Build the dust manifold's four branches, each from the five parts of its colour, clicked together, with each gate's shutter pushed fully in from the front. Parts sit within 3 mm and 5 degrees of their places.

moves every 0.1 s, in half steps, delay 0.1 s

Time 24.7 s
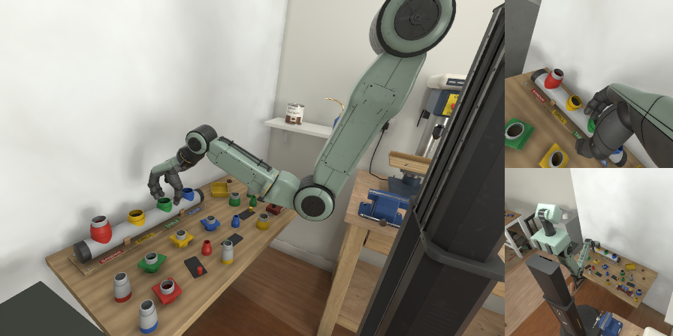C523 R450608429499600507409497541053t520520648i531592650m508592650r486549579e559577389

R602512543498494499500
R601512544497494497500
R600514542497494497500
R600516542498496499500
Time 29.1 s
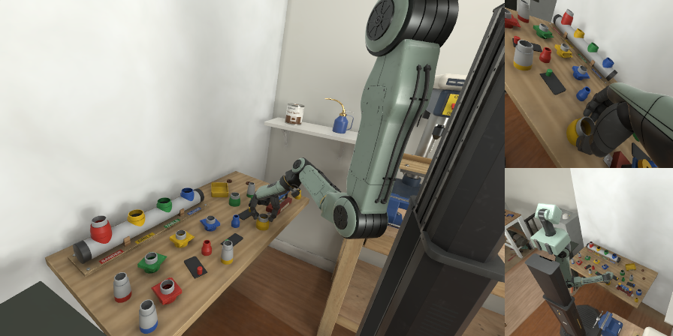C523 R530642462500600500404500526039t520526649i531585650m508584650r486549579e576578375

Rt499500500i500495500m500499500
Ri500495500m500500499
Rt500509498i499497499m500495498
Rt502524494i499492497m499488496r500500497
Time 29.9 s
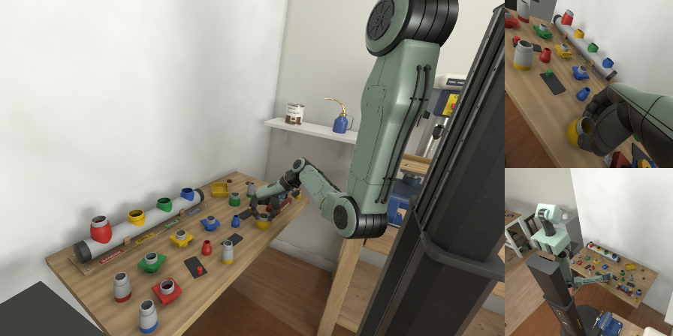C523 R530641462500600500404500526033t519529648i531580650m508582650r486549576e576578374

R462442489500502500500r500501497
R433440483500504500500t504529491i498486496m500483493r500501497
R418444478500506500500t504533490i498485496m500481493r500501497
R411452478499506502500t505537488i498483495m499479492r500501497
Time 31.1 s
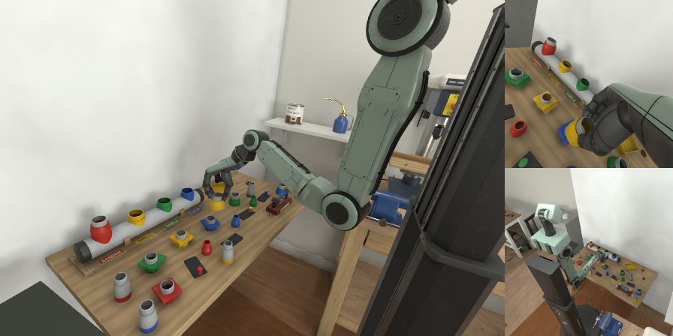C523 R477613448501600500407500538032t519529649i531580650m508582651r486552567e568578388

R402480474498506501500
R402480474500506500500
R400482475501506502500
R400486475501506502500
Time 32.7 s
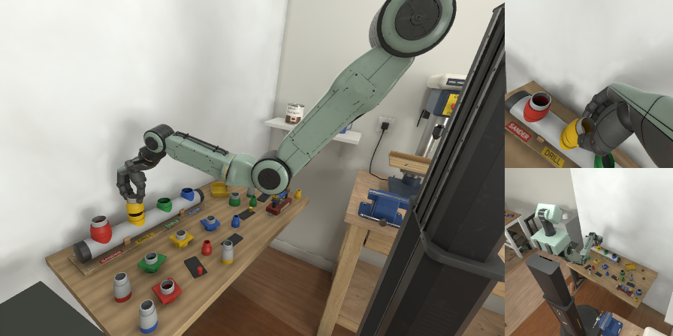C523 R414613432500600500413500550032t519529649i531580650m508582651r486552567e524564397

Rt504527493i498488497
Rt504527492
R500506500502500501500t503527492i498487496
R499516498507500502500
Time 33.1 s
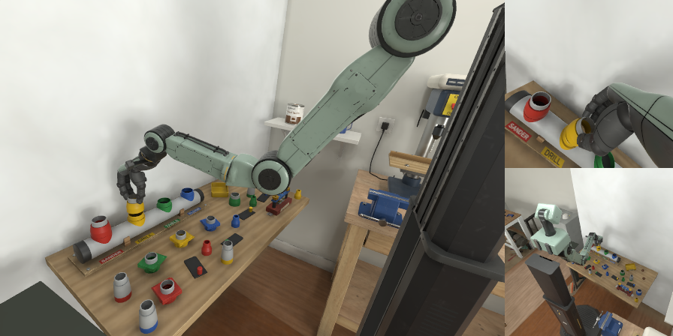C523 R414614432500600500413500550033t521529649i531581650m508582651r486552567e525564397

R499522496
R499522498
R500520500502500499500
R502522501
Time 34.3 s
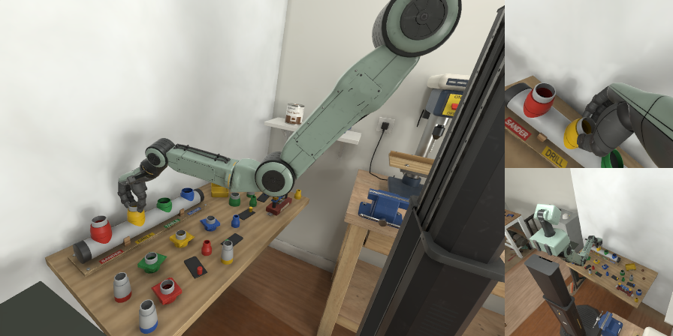C523 R414622432498600505413496550032t520529648i531580649m508582649r486552567e525565396

R502510499497500497500
R502504499498500499500
R500498500
R500494500
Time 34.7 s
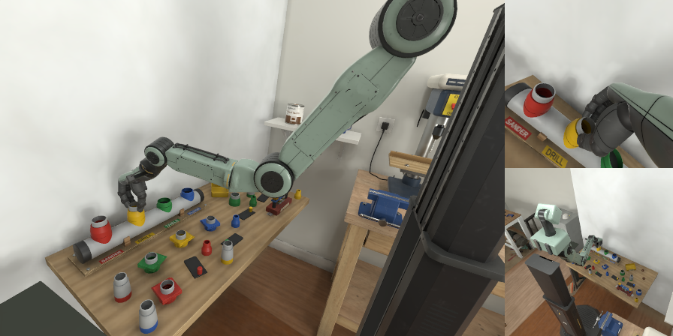C523 R414622432499600504414497550032t520529648i531580650m508582650r486552567e526565396

hold
R500494500
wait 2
R500496500t501520495i499491497m499489496
R500500500t500501500i500500501m500500501
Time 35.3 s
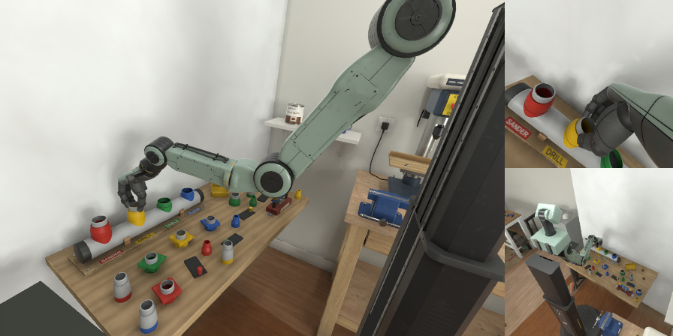C523 R414621432499600504414497550033t520529648i531580650m508582650r486552567e526565396

Rt500499500i500501500m500501500
hold
Rt500500499i500500499m500501499
R500500500i500501500m500502500
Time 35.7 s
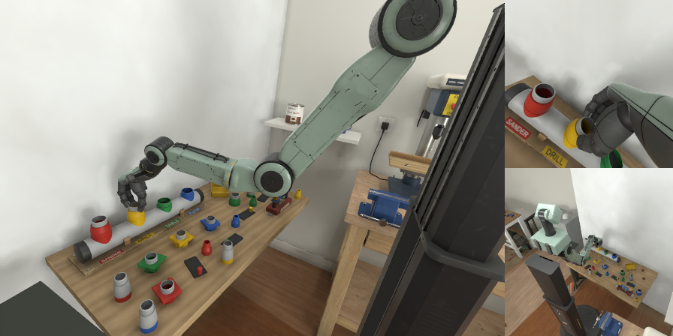C523 R414621432499600504413497550037t520526649i531582650m508583650r486552567e526565396

R500496500t500496500i500505500m500506500r500500501
R500488500t500493500i499509500m500508500r500498506
R500468500t499493501i499509500m500507500r500497508
R507452504t499496500r500497508
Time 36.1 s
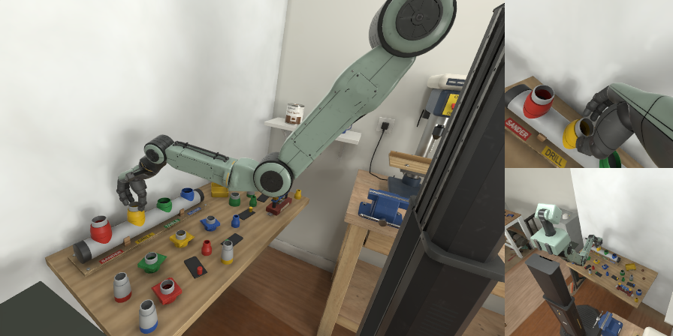C523 R413618432499600504413497550051t520520648i531590650m508591650r486549573e526565396

R529448525500496500500t500499500i500502500r500499506
R556454547500492500500t500501500r500500504
R574470561498490499500
R580486568498490499500
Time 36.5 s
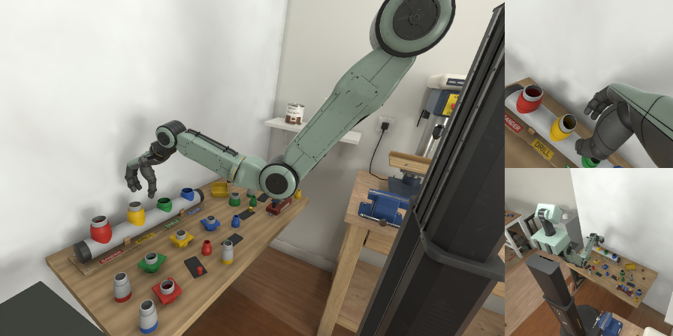C523 R424608441498600504411497546053t520520649i531592650m508592650r486548579e533568399

R581498570499488498500r500500501
R580502568499488498500
R578504566499488498500
R578506566499488498500
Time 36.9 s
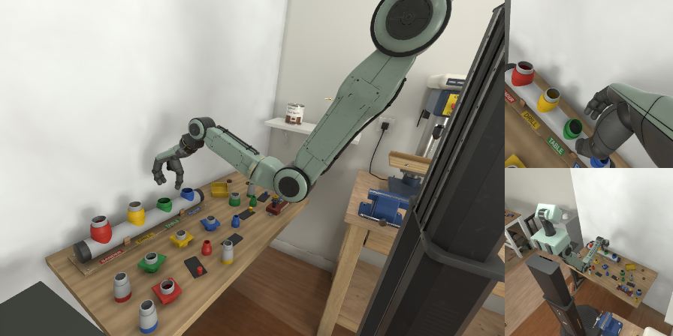C523 R442608456499600503407498537053t520520649i531592650m508592650r486548580e543571403

R580510568498488499500
R580512568498490499500
R578514568499490498500
R576514567499488498500
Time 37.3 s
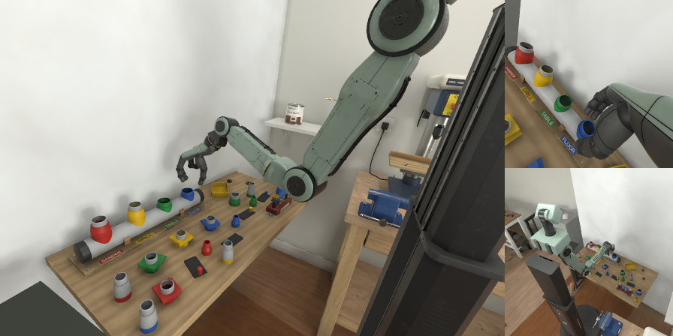C523 R459610471499600502404498529053t520520649i531592650m508592650r486548580e550573407

R577516564499488498500
R578520566499488498500
R578522566499488498500
R576524567499490498500
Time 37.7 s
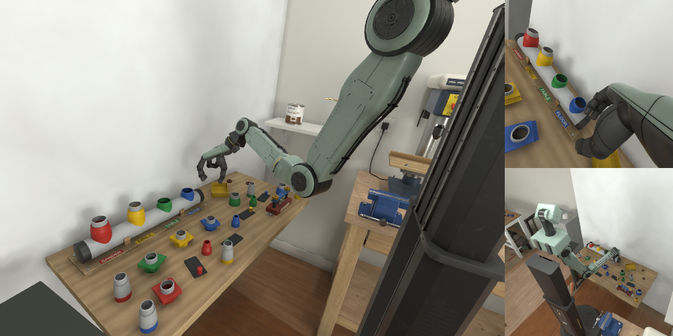C523 R477614485499600501402499519053t520520649i531592650m508592650r486548580e555572413

R575528565499490498500
R572532562499490498500
R564536553499492498500
R551538542499494498500
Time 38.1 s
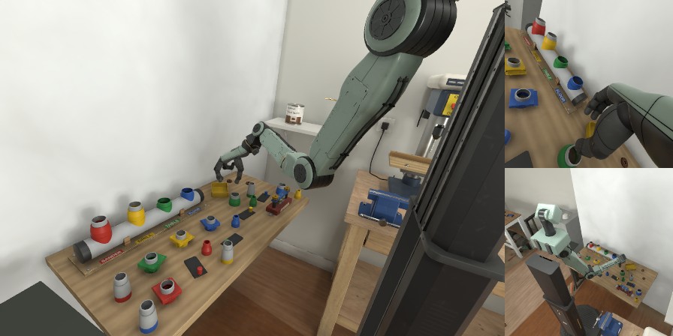C523 R493622499499600500401499512053t520520649i531592650m508592650r486548580e558569421

R532538527499494498500
R516532514
R508518506
R502504501502500499500
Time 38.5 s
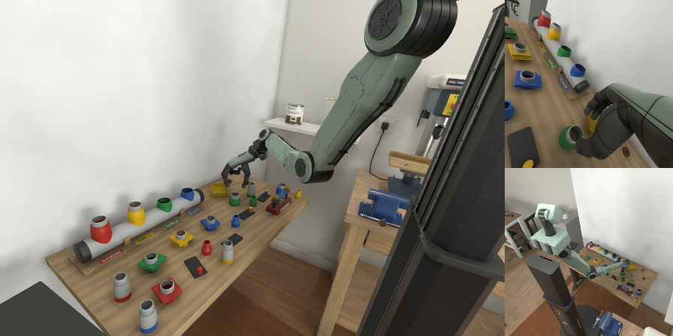C523 R498628503500600499400500509053t520520649i531592650m508592650r486548580e559568425

hold
hold
R498526499
R498550499
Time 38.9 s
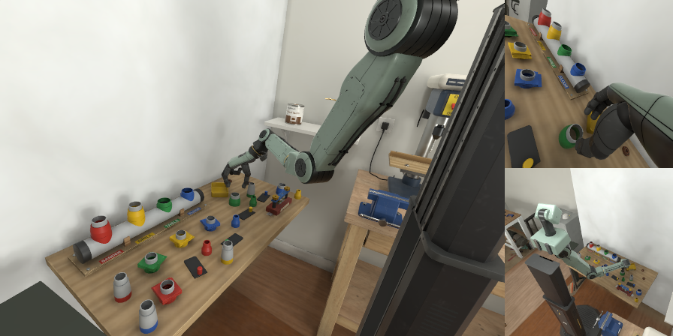C523 R498630503500600500400500509053t520520649i531592650m508592650r486548580e559568425

R498550501
R498538501
R500530500
R502520499
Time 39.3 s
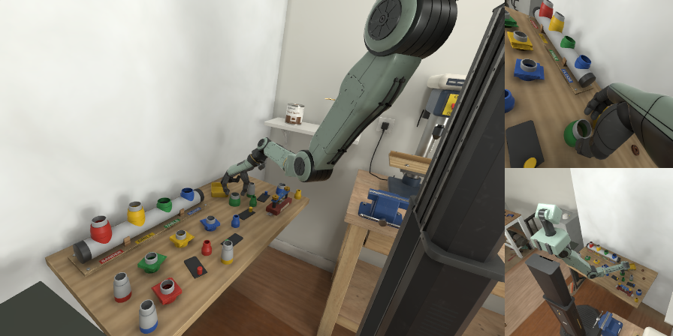C523 R497640503500600500400500509053t520520649i531592650m508592650r486548580e558567426

R502510499
hold
hold
hold
R500502500t500504500i500497500m500496500
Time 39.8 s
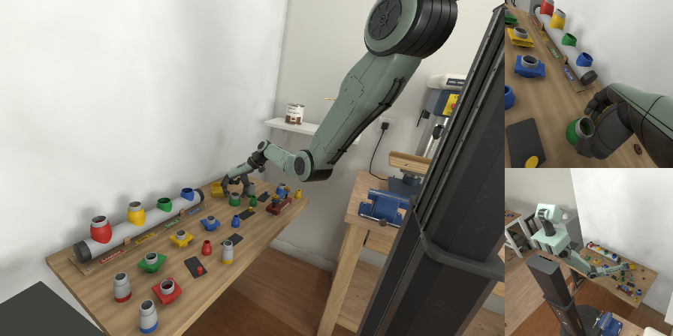C523 R497641503500600500400500509053t520520649i531592650m508592650r486548580e558567426

R500506500t500505500i500495500m500494500
Rt500505500i500495500m500494500
Rt500504500i500495500m500494500
Rt500504500i500495500m500494500
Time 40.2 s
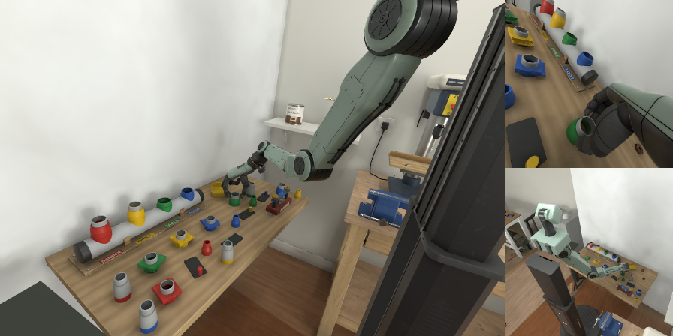C523 R497642503500600500400500509041t520525649i531586650m508585650r486548580e558567426

Rt500504500i500495500m500494500
Rt500504500i500495500m500494500
Rt500501500i500499500m500498499
Rt501516496i499494498m500493496r500500498
Rt502531491i498488496m499487494r500500496
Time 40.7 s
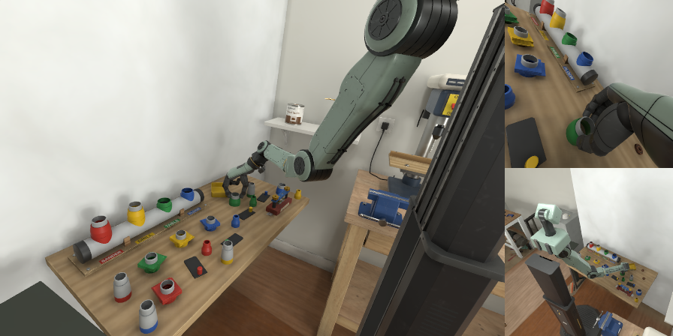C523 R497642503500600500400500509036t520526649i531582650m508581650r486548580e558567426

Rt504540486i498482495m499481492
R499494498t504537487i498482495m499480492r500500496
R498476499t504537487i498481495m499479492r500500497
R493454496500502500500i498480494m499478491r500500497
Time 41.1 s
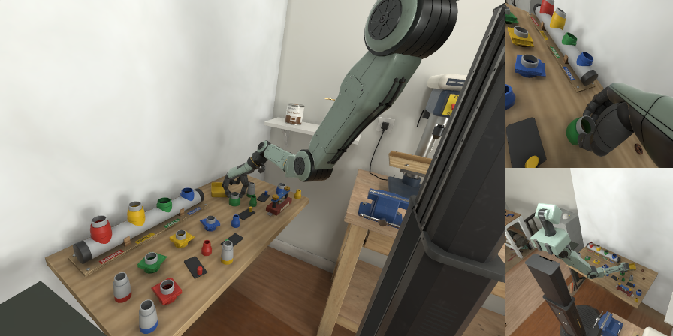C523 R497641502500600500400500509033t520530648i531582650m508582650r486548575e558568426

R472438481500508500500r500501497
R451430465500510500500
R437434457500512500500r500501497
R429442452500514500500
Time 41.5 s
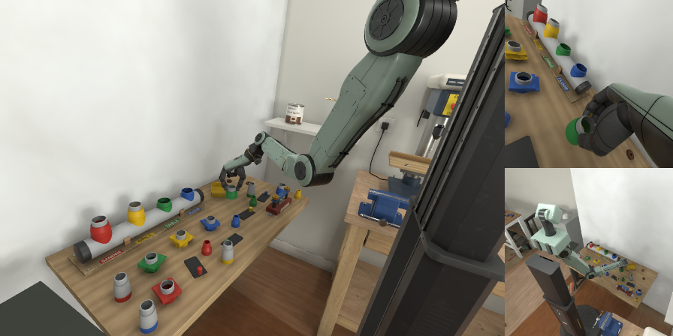C523 R490627497500600501401500515032t520530648i531582650m507581650r486549571e557570419

R427450449498514501500r500501497
R424456448498514501500
R422460446500514500500
R422464446500514500500r500501499
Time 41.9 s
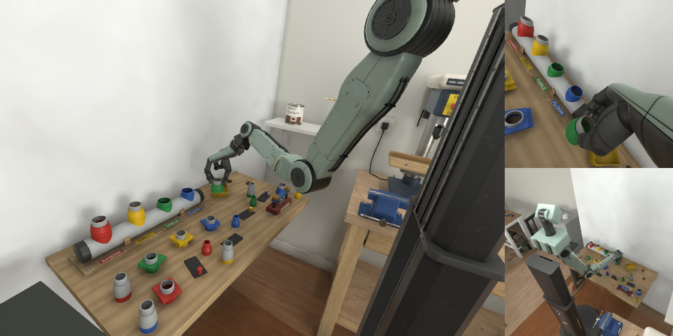C523 R473616486501600500403501526032t520530648i531582650m507581650r486550568e552571413

R419468445501514502500
R419470445501514502500
R419476445498514501500
R417480443498514501500
